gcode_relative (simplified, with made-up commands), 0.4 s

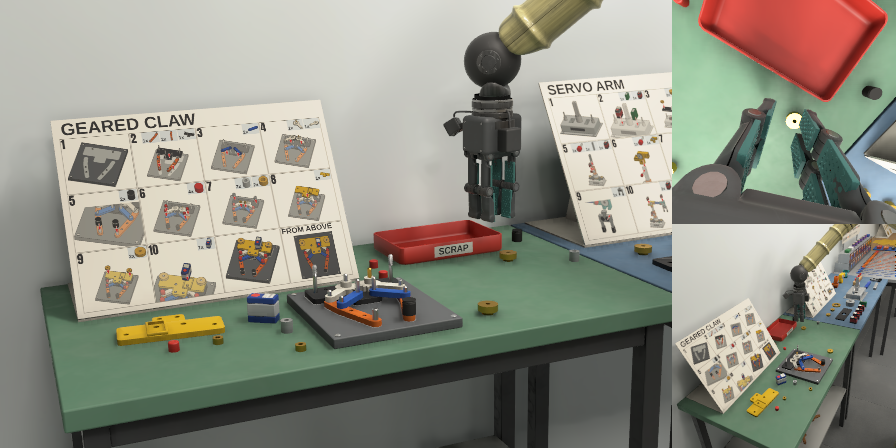R 786 -395 851, 0 1 -100, -28 -96 -1, 30. Base. Camera 55 869 1188, 62 -74 -24, -77 -63 -4

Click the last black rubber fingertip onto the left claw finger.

G91 G1 X21.0 Y-100.3 Z-19.1 A-0.4 B0.2 C-7.9 S30.2
